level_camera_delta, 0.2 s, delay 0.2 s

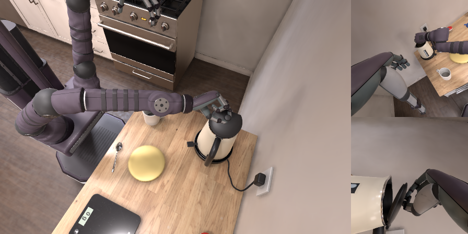R 207 588 351, 79 47 -40, 59 -39 70, 3, tips 15 27 139, 15 53 140, 7 38 67, -9 36 59, -23 35 53. L -119 400 645, 0 100 0, -91 0 41, 114, tips 15 24 137, 21 -109 141, 4 -109 140, -13 -110 136, -28 -111 118. Camera 852, 3 86 51, 100 -4 0

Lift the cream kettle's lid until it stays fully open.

R491481479537500482497t501508498i502490497m500500499r500500499l500501499 L500500500500500500500
